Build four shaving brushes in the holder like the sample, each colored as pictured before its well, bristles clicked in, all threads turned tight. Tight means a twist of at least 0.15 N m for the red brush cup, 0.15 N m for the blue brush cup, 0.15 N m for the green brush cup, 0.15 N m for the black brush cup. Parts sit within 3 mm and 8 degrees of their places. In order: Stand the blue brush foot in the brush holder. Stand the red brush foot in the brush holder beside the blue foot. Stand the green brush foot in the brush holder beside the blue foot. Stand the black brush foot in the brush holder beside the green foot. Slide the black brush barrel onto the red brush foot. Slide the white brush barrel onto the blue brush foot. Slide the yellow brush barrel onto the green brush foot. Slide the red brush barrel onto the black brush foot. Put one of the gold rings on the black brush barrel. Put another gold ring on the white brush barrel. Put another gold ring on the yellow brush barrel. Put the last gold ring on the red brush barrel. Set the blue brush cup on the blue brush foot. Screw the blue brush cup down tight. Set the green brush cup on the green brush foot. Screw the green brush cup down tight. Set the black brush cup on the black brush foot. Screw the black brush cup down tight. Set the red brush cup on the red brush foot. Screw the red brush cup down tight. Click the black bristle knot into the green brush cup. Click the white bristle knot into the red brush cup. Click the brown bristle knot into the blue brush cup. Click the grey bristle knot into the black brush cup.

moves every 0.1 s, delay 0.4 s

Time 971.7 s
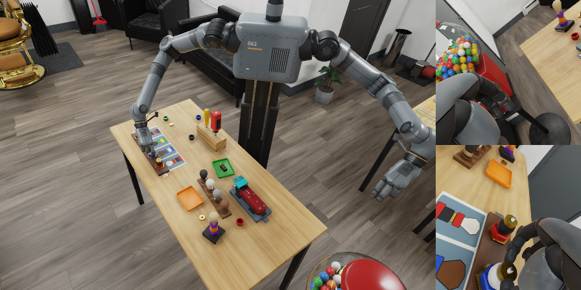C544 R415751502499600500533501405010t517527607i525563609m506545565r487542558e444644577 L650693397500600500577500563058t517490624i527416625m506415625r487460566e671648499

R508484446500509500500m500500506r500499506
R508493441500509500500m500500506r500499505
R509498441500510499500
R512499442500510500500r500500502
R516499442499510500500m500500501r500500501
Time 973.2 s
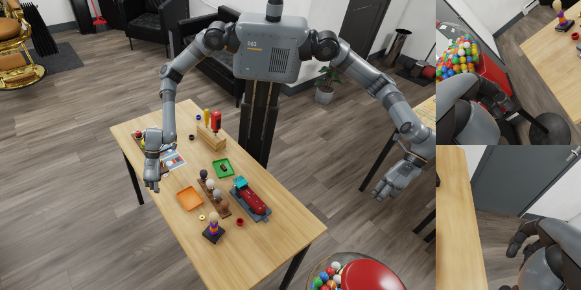C544 R439738433501600500489501401023t517519607i526573609m506544574r487540566e448665543 L650693397500600500577500563058t517490624i527416625m506415625r487460566e671648499

R552516478500509501500
R546527481500509500500
R538535484499509500500
R524536490499508500500
R511531495500506500500
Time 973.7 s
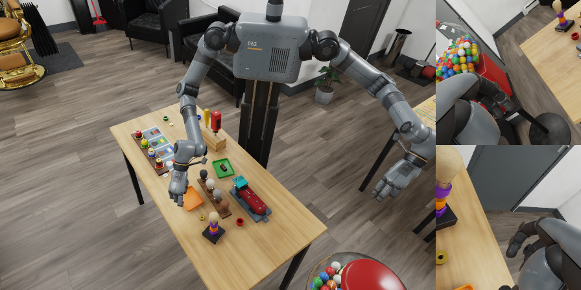C544 R468740418500600500471500404023t517519607i526573609m506544574r487540566e468679531 L650693397500600500577500563058t517490624i527416625m506415625r487460566e671648499

R503519499
hold
hold
R499500501
hold
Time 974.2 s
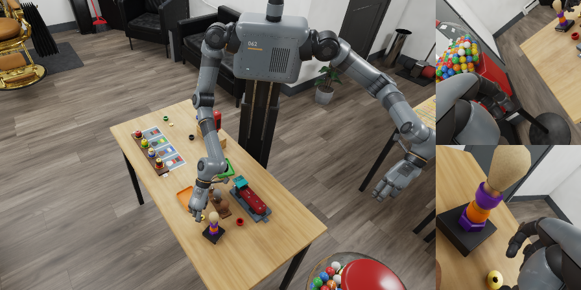C544 R485756411500600500457500410023t517519607i526573609m506544574r487540566e486683519 L650693397500600500577500563058t517490624i527416625m506415625r487460566e671648499

R499503500
R498505500
R498505501e497499499
R498504501
R499505501
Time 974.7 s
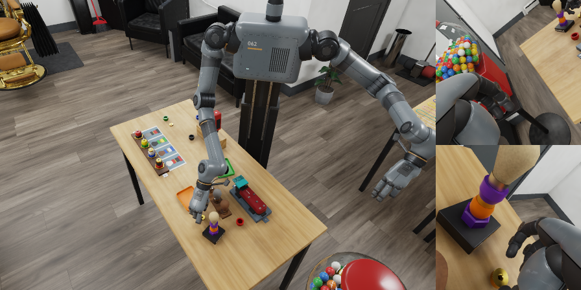C544 R485758411500600500456500410023t517519607i526573609m506544574r487540566e486683519 L650693397500600500577500563058t517490624i527416625m506415625r487460566e671648499

R500505500
R500504499
R500504500
R500505501
R500505501e496498498
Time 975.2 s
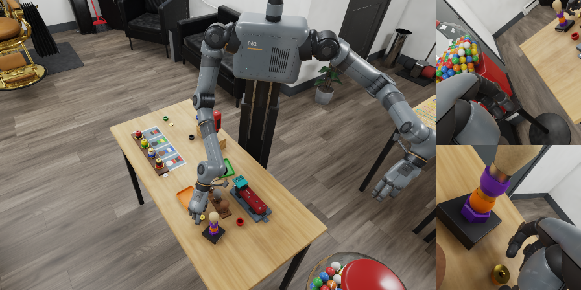C544 R484761412500600500456500410023t517519607i526573609m506544574r487540566e486682518 L650693397500600500577500563058t517490624i527416625m506415625r487460566e671648499

R500504500e494498497
R499505500e495498497
R500504500e498498497
R500500500 L500500500
Ri500501501
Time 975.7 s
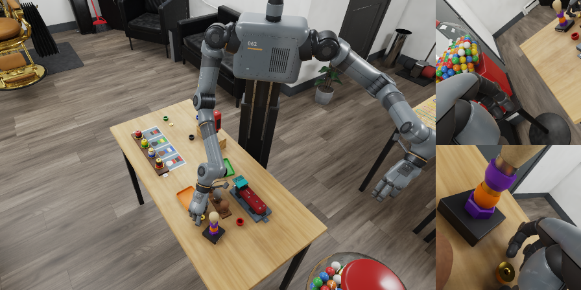C544 R485763411500600500456500410023t517519607i526573609m506544574r487540566e486682517 L650693397500600500577500563058t517490624i527416625m506415625r487460566e671648499

hold
hold
hold
hold
Rt500501500i500500501
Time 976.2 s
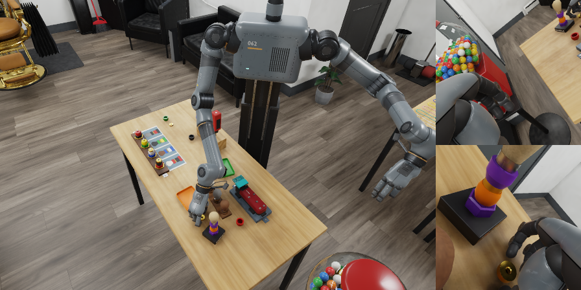C544 R485764411500600500457500410022t517519607i526572609m506544574r487540566e484681516 L650693397500600500577500563058t517490624i527416625m506415625r487460566e671648499

Rt500505500i499495500
hold
Ri499495500
Rt500502500i499495500
Rt500502500i499495500
Rt500502500i499495500
Rt500503500i499495500
Rt501500500i500499500
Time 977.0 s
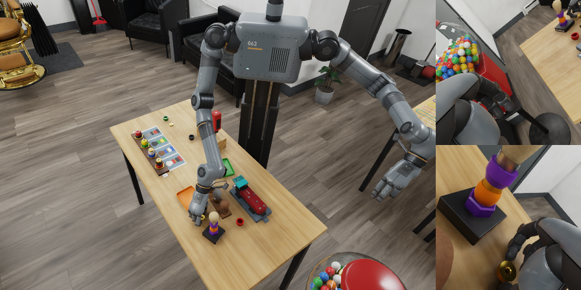C544 R484764411500600500456500410016t517524607i526568609m506544574r487540566e484681516 L650693397500600500577500563058t517490624i527416625m506415625r487460566e671648499

Rt501502499i500498498m500500498r500500498
Rt501503499i500498498m500500497r500500497
R500501500t500504499i500496499
Rm500500497r500500497
Rm500500497r500500497
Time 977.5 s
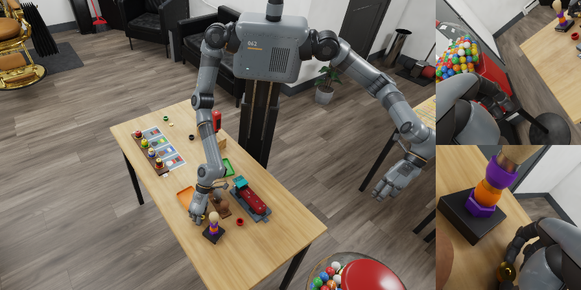C544 R485764411500600500456500410011t517525608i525563609m506544574r487540566e484681516 L650693397500600500577500563058t517490624i527416625m506415625r487460566e671648499

Rm500500497
Ri500496498m500500497r500500497
R499491501500501500500
R499477502500502500500m500500497r500501498
R494464508500503500500t501501499i500497499
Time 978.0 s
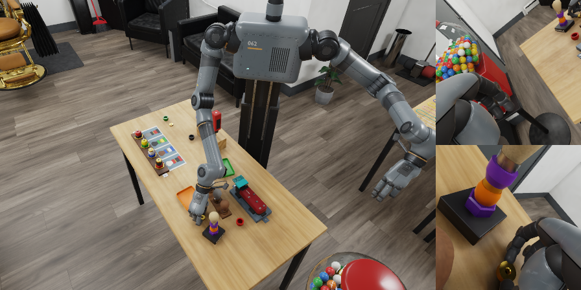C544 R485764411500600500456500410010t517527608i525563609m506544570r487540562e484681516 L650693397500600500577500563058t517490624i527416625m506415625r487460566e671648499

R488456518500504500500m500500499r500502500
R479458529500505500500t501502499i500496499
R473466538500506500500t500503499i500496499
R468478543501506500500
R469487542501505500500t499502501i500499501m500500509r500498508e484495541
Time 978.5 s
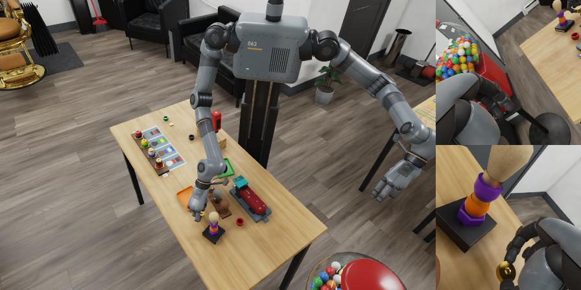C544 R484757412500600500455500411010t517527608i525563609m506544566r487541559e482682521 L650693397500600500577500563058t517490624i527416625m506415625r487460566e671648499

R481494525t500503501i500497501e489496524
R494498508500501501500t500504501i500497501e496499507
Rt500505500i500496500
Rt500505500i500495500m500500501
Rt500504500
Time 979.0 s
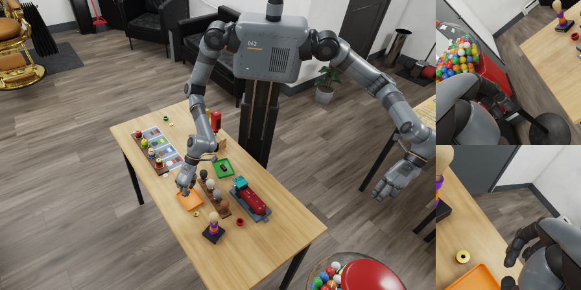C544 R469739432500600499445500416004t518530607i525558608m506544568r487542561e473682543 L650693397500600500577500563058t517490624i527416625m506415625r487460566e671648499

Rt500504500i500497500
R500499499t500499500i501506500
R505498491500504500500t500493500i501512500
R512497479500508500500t500487500i502516500
R519501467500512499500t500484501i502516500
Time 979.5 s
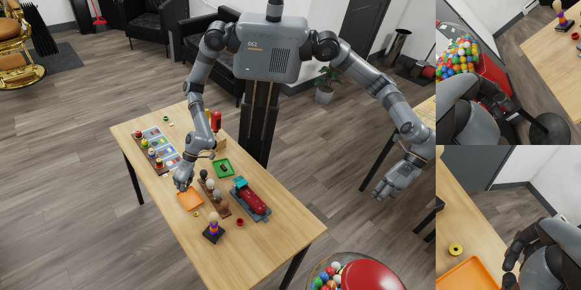C544 R468739434499600499444499417000t517536608i524552609m506544575r487540567e472681545 L650693397500600500577500563058t517490624i527416625m506415625r487460566e672648499

R522509460500515500500
R518526468501516500500t500493500
R511541482501516500500t500498499e517497464
R504543493500514500500e506495473
R500534498499511500500e501494480
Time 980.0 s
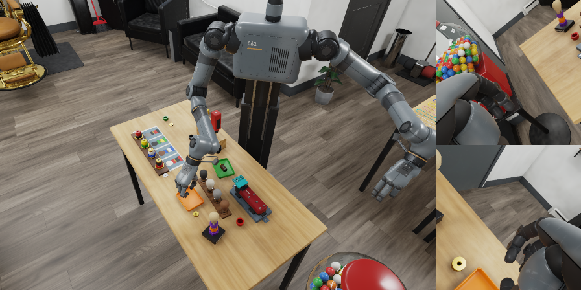C544 R472738426500600499436500423013t517526608i526567609m506544575r487540567e478683535 L650693397500600500577500563058t517490624i527416625m506415625r487460566e671648499

R499519500e500496489
R499506501500502500500e500499497
hold
hold
R500500500
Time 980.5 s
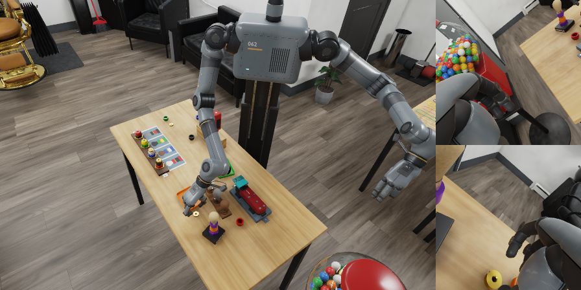C544 R478756416500600500418500443022t517520608i526573609m506544575r487540567e486682517 L650693397500600500577500563058t517490624i527416625m506415625r487460566e672648499

R500502500
R501504499
R501505499
R501506499
R501506500
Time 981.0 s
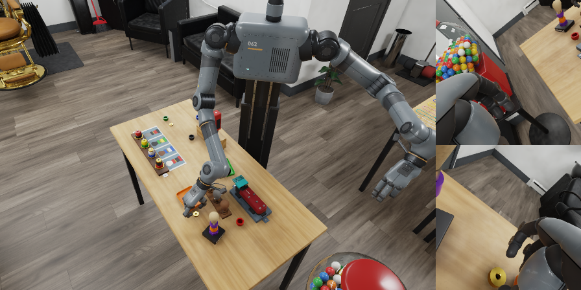C544 R478758416500600500417500445022t517520608i526573609m506544575r487540567e486682516 L650693397500600500577500563058t517490624i527416625m506415625r487460566e671648499

R500505500e497498497
R500504500e494498497
R499504500e494498497
R500504500e497498498
R500504500
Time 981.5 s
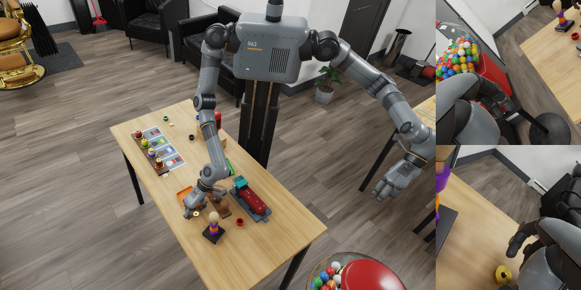C544 R478760416500600500417500444022t517520608i526573609m506544575r487540567e487682514 L650693397500600500577500563058t517490624i527416625m506415625r487460566e671648499

R500504500
R500505501
R500505501
R500500500
hold
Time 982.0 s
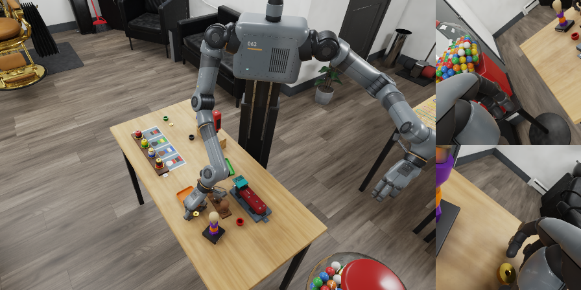C544 R478763416500600500417500444022t517520608i526573609m506544575r487540567e485681513 L650693397500600500577500563058t517490624i527416625m506415625r487460566e672648499

Ri500500501
hold
Ri500501501
hold
Ri500500501
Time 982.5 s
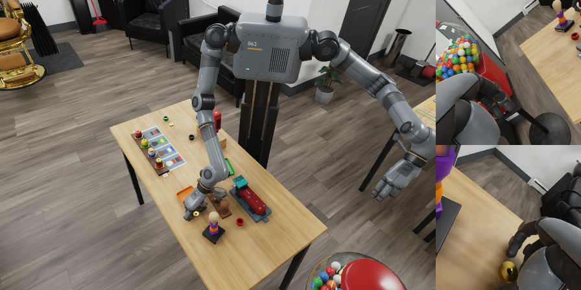C544 R478764416500600500417500444022t517520607i526573608m506544575r487540567e485681512 L650693397500600500577500563058t517490624i527416625m506415625r487460566e671648499

Rt500505500i500495500
hold
Ri500495500
Rt500502500i500495500
Ri500495500
Rt500502500i500495500
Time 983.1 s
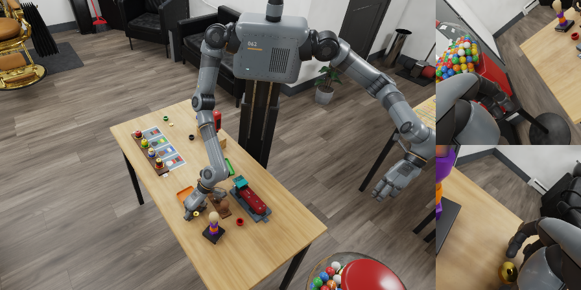C544 R478764416500600500417500444021t517521607i526572609m506544575r487540567e485681512 L650693397500600500577500563058t517490624i527416625m506415625r487460566e672648499

Rt500503500i500495500
Rt500504500i500495500
Rt500500499i500499500
Rt500502498i500498498m500500498r500500498
Rm500500497r500500497
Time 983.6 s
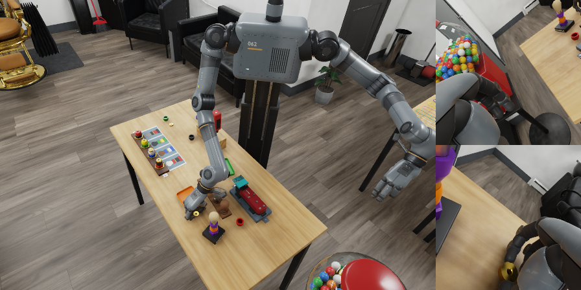C544 R478764416500600500417500444012t518525608i526564609m506544575r487540567e485681512 L650693397500600500577500563058t517490624i527416625m506415625r487460566e672648499

R500501500t501504499i500496498
R500501500m500500497r500500497
Rm500500497r500500497
Rm500500497r500500497
Rm500500497r500500497
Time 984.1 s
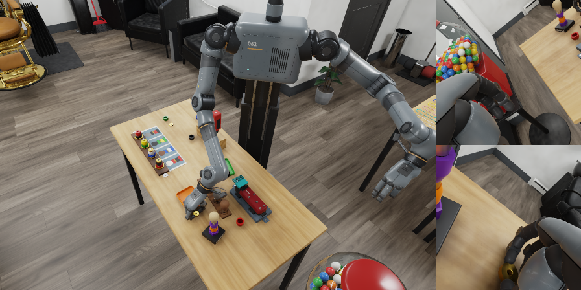C544 R478764416500600500417500444009t517527607i525562608m506544573r487540565e485681512 L650693397500600500577500563058t517490624i527416625m506415625r487460566e671648499

hold
Rt500502499m500500497r500501498
hold
hold
R499487501m500500499r500501499
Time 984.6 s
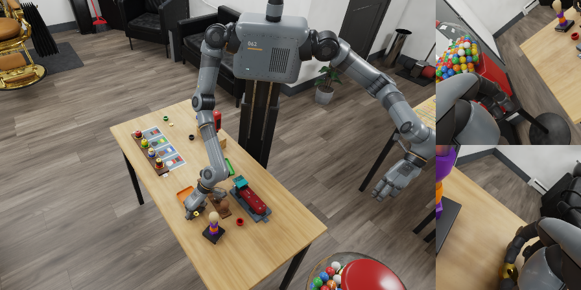C544 R478764416500600500417500444009t517528607i525562609m506544569r487540561e486681512 L650693397500600500577500563058t517490624i527416625m506415625r487460566e671648499

R497471503500501500500
R491458512500502500500
R484454523500503500500
R475460534501503500500
R470471542501503500500e477499544
R466481547500503500500
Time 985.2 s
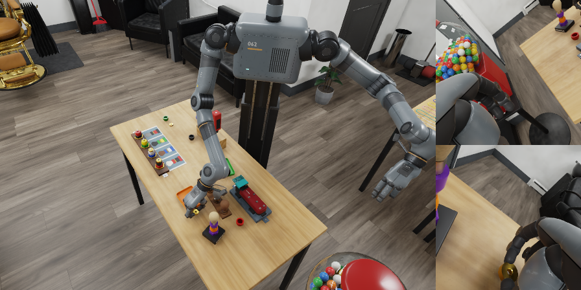C544 R478760416500600500417500444009t517528607i525562609m506544566r487542558e484681515 L650693397500600500577500563058t517490624i527416625m506415625r487460566e671648499

R464489549500503500500
R464495551501503500500
R465498551501503500500
R465499550500504500500e487483546
R464500550500504500500
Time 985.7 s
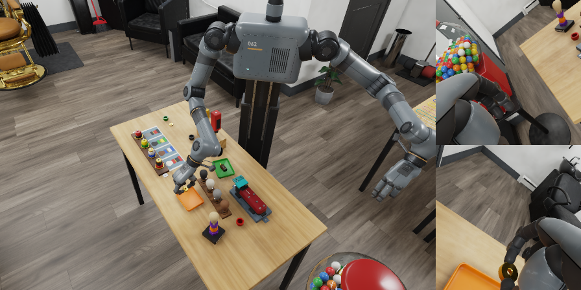C544 R465739435500600499414500450009t517528607i525562609m506544566r487542558e473682538 L650693397500600500577500563058t517490624i527416625m506415625r487460566e671648499

R464501550501503500500
R464500550501503500500
R465500551500503500500
R465500550500503500500e497474536
R464500550500504500500e498473533
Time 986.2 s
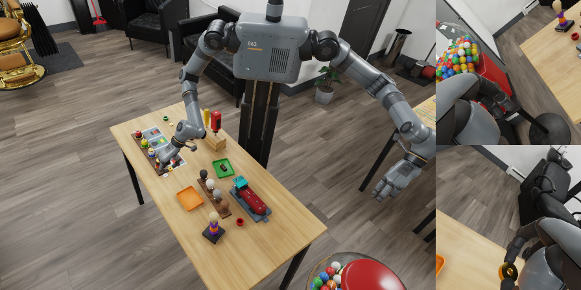C544 R445738462500600500411500455009t517528607i525562609m506544566r487542558e465674564 L650693397500600500577500563058t517490624i527416625m506415625r487460566e671648499

R465500549500504501500e500474529
R465500550500503501500
R464500550501503500500
R465503549500504500500
R467507545500503501500
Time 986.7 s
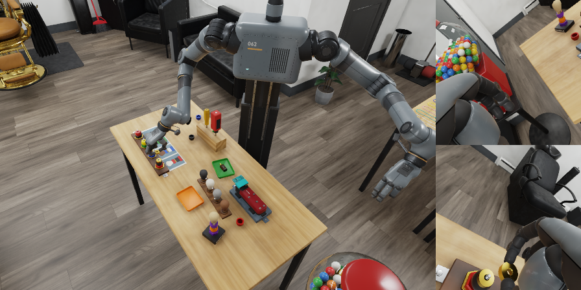C544 R425738490501600500408501460009t517528607i525562609m506544566r487542558e464660584 L650693397500600500577500563058t517490624i527416625m506415625r487460566e672648499

R475513535500503501500
R485516522
R493511510500501500500
hold
hold
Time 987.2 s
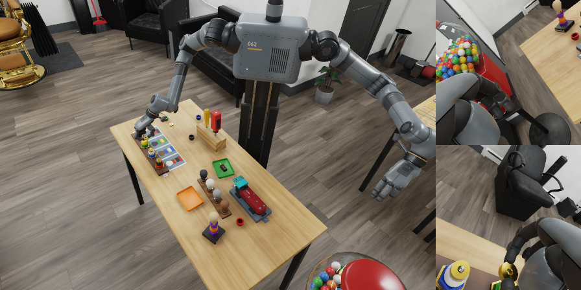C544 R406740516500600500406500466009t517528607i525562609m506544566r487542558e466649596 L650693397500600500577500563058t517490624i527416625m506415625r487460566e672648499

hold
hold
hold
R500502500
R500503500
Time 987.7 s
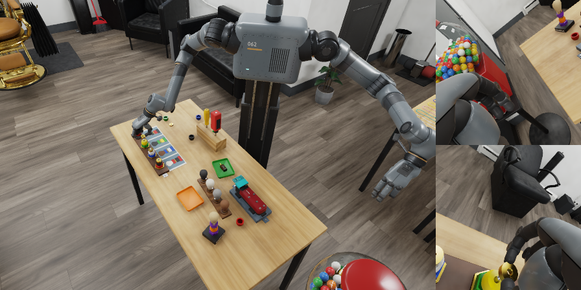C544 R402744522500600500405500467009t517528607i525562609m506544566r487542558e467650596 L650693397500600500577500563058t517490624i527416625m506415625r487460566e672648499

R500503500e497499498
R500504500e497500498
R499504501e500502498
R500505500
R500504500
R500505500
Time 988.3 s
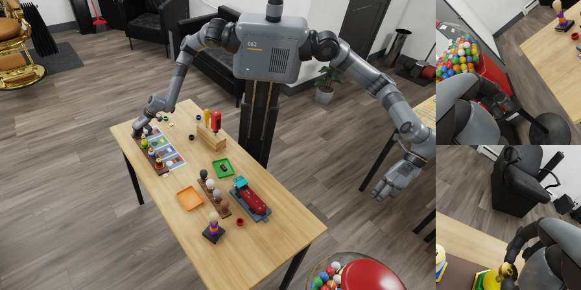C544 R402745522500600500405500467009t517528607i525562609m506544566r487542558e467650596 L650693397500600500577500563058t517490624i527416625m506415625r487460566e672648499

R500504500
R500504500
R500505500
R500505500
R500504501
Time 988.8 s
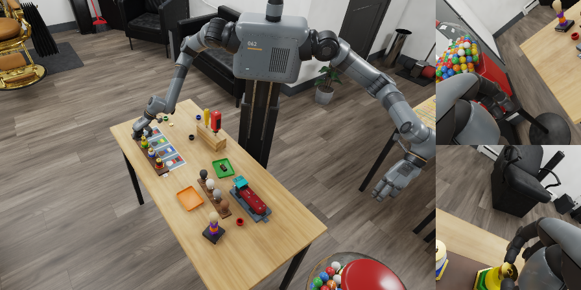C544 R402748522500600500405500467009t517528607i525562609m506544566r487542558e467652594 L650693397500600500577500563058t517490624i527416625m506415625r487460566e671648499

R500504500
R500504500
R500504500
R500500500
Rt502502500
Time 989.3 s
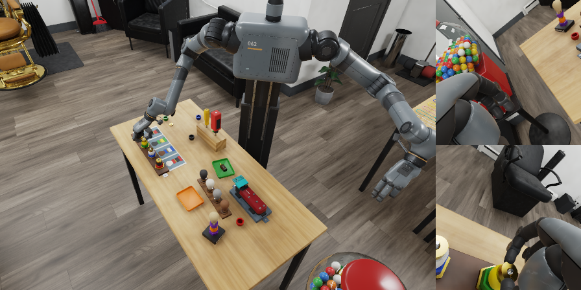C544 R402750522500600500405500467009t517528607i525562609m506544566r487542558e468654594 L650693397500600500577500563058t517490624i527416625m506415625r487460566e671648499

hold
hold
hold
hold
L488499509
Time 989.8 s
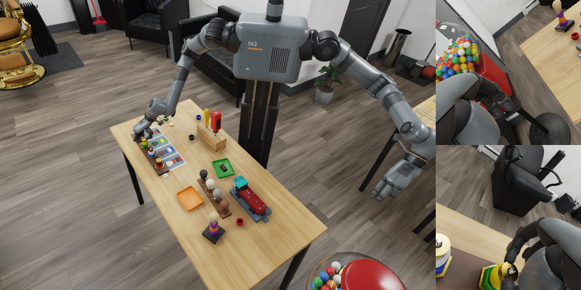C544 R402751522500600500405500467009t517528607i525562609m506544566r487542558e468654593 L650693397500600500577500563058t517490624i527416625m506415625r487460566e671648499

L474499519
L462498529
L456497533
L461498529
L472499521
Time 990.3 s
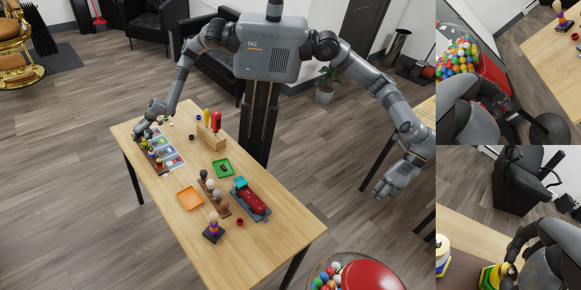C544 R402751522500600500405500467009t518528608i525562609m506544566r487542558e468654593 L649693398500600500577500563058t517490624i527416625m506415625r487460566e672648500

R500500500 L485500510
L495500503
hold
hold
Rt500502499i500496498
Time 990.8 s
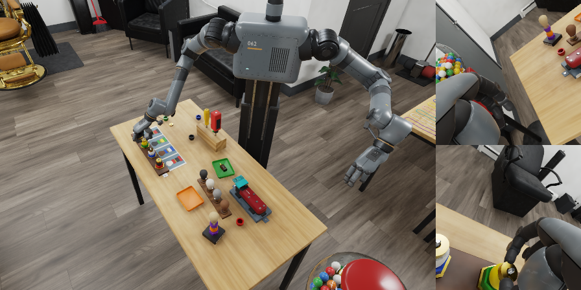C544 R402751522500600500405500467009t519528608i525562609m506544566r487542558e468654593 L629692413500600500577500563058t517490624i527416625m506415625r487460566e673650512

R500501499500499500500t500501500i500499500 L500500500500501500500
Rt500499500i500501500
R500499499t500498500i500501500
R501489499500499500500t500497500i500502500
R505480496500496500500t500497500i500503500
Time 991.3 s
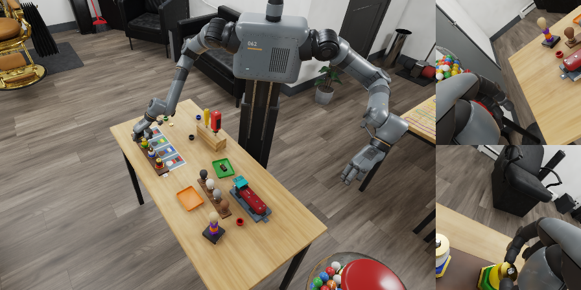C544 R402751522500600500405500467009t518528608i525562609m506544566r487542558e468654593 L627692414500600500578500563058t517490624i527416625m506415625r487460566e673650512

R520481487500488500500t500495500i501507500m500500502r500499502
R535488478500479500500t500494500i501508500m500500505r500499505
R543494472500474500500t500496500m500500506r500499505e492487503
R543498471500474500500t499498500m500500506r500499505e489490499
R543499471500474499500m500500504r500499504
